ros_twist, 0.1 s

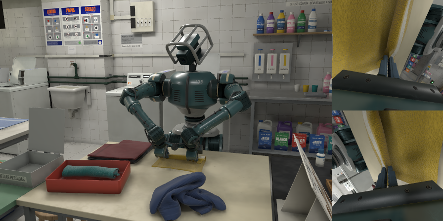R 392 -50 853, -67 2 -74, 74 -1 -67, 6. L 393 103 852, -67 0 -74, -74 -1 67, 4. Base. Camera 1731 385 1397, -93 -30 -22, -30 95 -2

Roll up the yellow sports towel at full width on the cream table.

right_twist: {linear: {x: 0.000, y: 0.000, z: 0.000}, angular: {x: 0.00, y: 0.00, z: 0.00}}
right_gripper: {position: 0.004}
left_twist: {linear: {x: 0.024, y: 0.008, z: 0.014}, angular: {x: -0.04, y: -0.09, z: 0.01}}
left_gripper: {position: 0.020}
cmd_vel: {linear: {x: 0.000, y: 0.000}, angular: {z: 0.00}}
